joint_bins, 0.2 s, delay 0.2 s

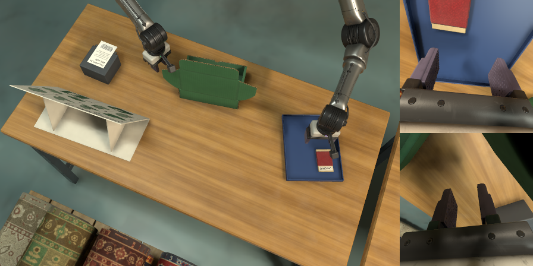R joints 74 35 -109 96 72 -64 -5, 485 -167 131, 0 0 -100, 96 -30 0, 33. L joints 19 42 -16 73 44 -86 25, 487 496 79, 0 0 -100, 42 -91 0, 76. Torso joints 499. Base. Camera 1174 362 1449, -35 -18 -92, -44 90 -1

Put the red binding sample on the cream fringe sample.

128 128 128 128 128 128 128 91 136 126 127 112 128 132 120 207 128 128 128 128
